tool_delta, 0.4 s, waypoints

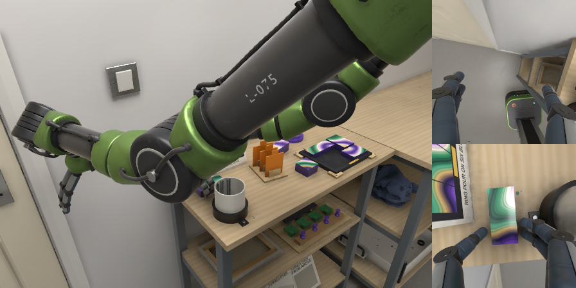R -61 605 801, 26 95 17, 54 1 -84, 55, tips 0 -37 145, 12 35 146, -12 36 146. L -315 484 625, -10 99 13, 77 -1 64, 126, tips 0 75 145, 12 -74 147, -12 -74 147. Base. Camera 633, -2 50 87, 100 3 0

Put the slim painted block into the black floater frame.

R500500500500500500470t500519496i500485498m500485498 L500500500500500500500 B500500500
